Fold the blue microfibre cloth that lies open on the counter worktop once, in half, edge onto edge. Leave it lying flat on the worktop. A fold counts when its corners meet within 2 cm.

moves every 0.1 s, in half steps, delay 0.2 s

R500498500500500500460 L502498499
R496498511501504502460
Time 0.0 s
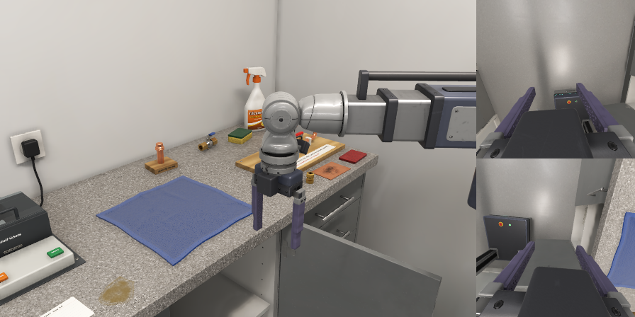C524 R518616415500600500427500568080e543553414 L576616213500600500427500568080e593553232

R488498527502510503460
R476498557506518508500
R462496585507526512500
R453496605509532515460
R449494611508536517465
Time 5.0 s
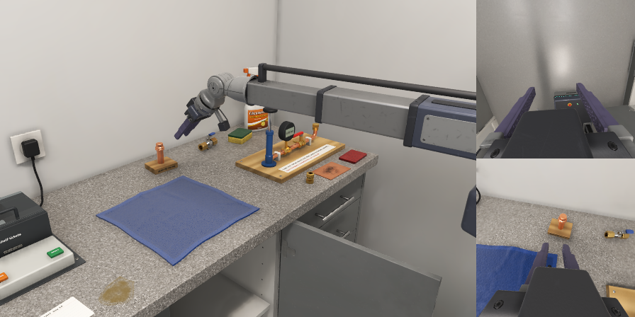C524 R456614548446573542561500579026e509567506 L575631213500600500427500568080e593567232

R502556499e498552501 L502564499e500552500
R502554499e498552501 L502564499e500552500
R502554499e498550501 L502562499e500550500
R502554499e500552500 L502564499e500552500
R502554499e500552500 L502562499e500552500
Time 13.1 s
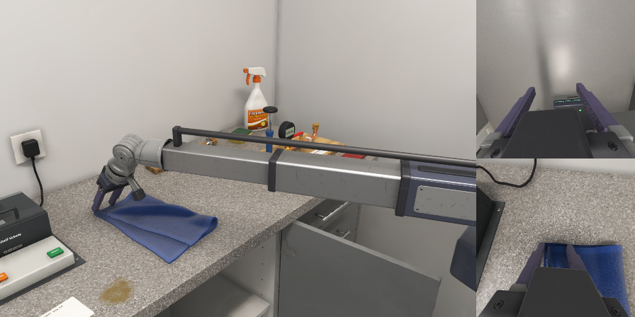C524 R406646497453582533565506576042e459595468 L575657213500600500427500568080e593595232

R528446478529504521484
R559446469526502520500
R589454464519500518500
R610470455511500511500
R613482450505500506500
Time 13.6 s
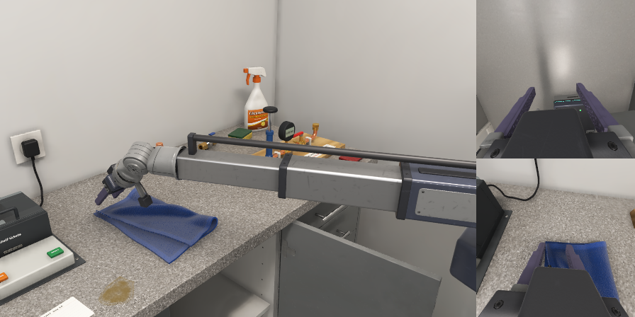C524 R412637493445567549566500575035e468595457 L575657213500600500427500568080e593595232

R612492448
R612494448
R612496446
R613498443
R611504444498500497500
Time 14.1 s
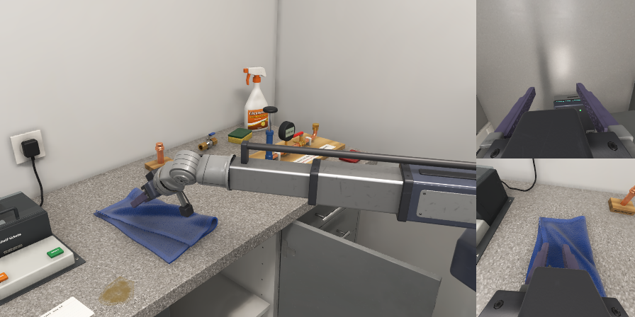C524 R438634482442563551566500575026e496595445 L575657213500600500427500568080e593595232

R609510448495500494500
R589512458494500492500
R565512467494500492500
R534508481
hold
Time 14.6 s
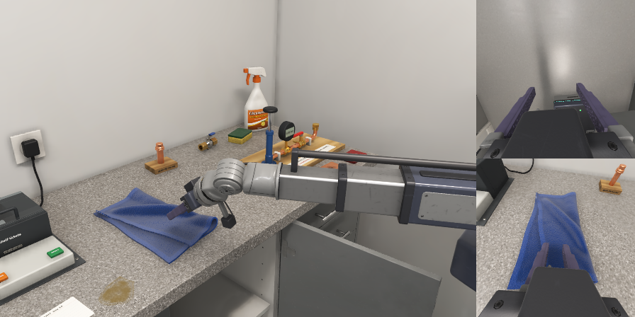C524 R462636470444566549566500575026e520595434 L576657213500600500427500568080e593595232

hold
hold
hold
hold
R505504494498496497500
R508512484494490492500
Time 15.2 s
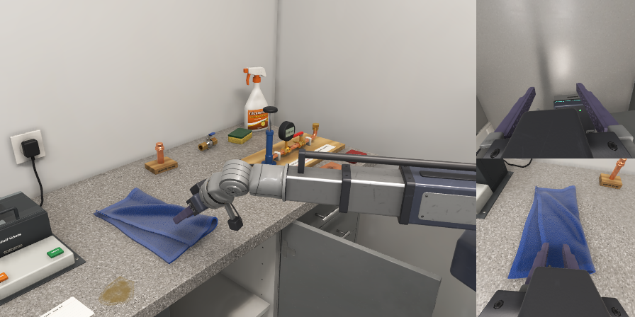C524 R464637468445568549566499575026e523595433 L576657213500600500427500568080e593595232

R512522473490482487500
R515530463486476483500
R516536462481476479500
R515538468480478478500
R511532481483486478500
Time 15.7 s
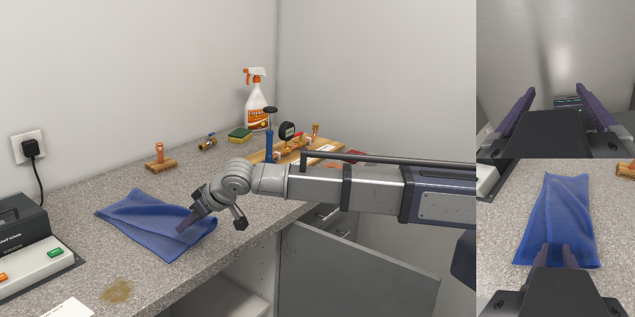C524 R466642463446576537556499583026e524595434 L576657213500600500427500568080e593595232

R508522491488494481500
R505512496
hold
hold
R502498499500500500474
